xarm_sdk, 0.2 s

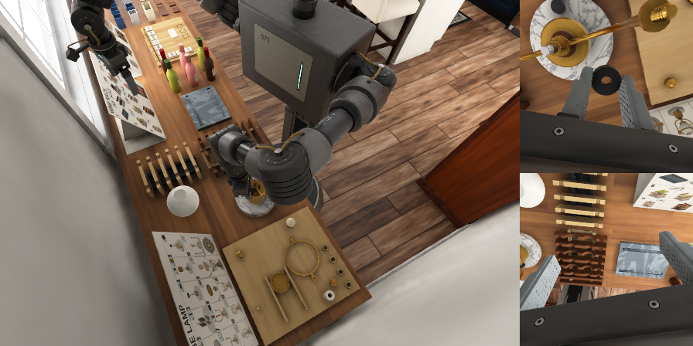R 483 -344 465, 0 0 -100, 0 -100 0, 110. L 402 119 206, -13 16 -98, 76 65 1, 30. Base. Camera 678 430 1079, -36 -33 -87, -69 72 0
right.set_servo_cartesian([483.3, -344.4, 464.7, 180.0, 0.0, -0.1])
right.set_gripper_position(850)
left.set_servo_cartesian([402.0, 119.2, 205.6, 179.7, -11.7, 130.9])
left.set_gripper_position(233)
base.move(0.0, 0.0, 0.0)

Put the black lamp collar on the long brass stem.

right.set_servo_cartesian([483.1, -344.3, 464.8, 180.0, 0.0, -0.1])
left.set_servo_cartesian([371.6, 78.2, 223.5, 180.0, -11.8, 130.9])
left.set_gripper_position(0)
